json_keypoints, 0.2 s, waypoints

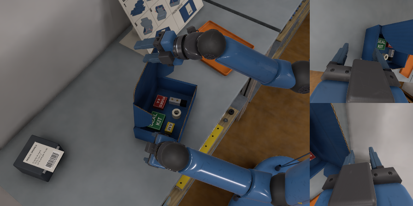R 672 214 1117, 83 34 -44, 41 17 90, 46. L 519 358 873, 55 -15 -82, 34 -86 39, 76. Base. Camera 205 636 1818, 38 -37 -85, -74 -67 -4
{"right": {"points": [572.9, 173.7, 1170.1, 659.1, 208.9, 1087.7, 685.9, 220.0, 1146.6]}, "left": {"points": [452.3, 375.8, 971.9, 535.0, 316.8, 892.0, 502.2, 399.1, 854.9]}, "base": [0.0, 0.0, 0.000]}

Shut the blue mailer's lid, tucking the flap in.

{"right": {"points": [570.9, 175.3, 1140.2, 654.2, 207.6, 1052.7, 684.9, 219.9, 1114.7]}, "left": {"points": [456.9, 372.5, 958.2, 533.8, 315.5, 871.8, 501.3, 398.2, 839.9]}, "base": [-0.2, 0.0, 0.000]}
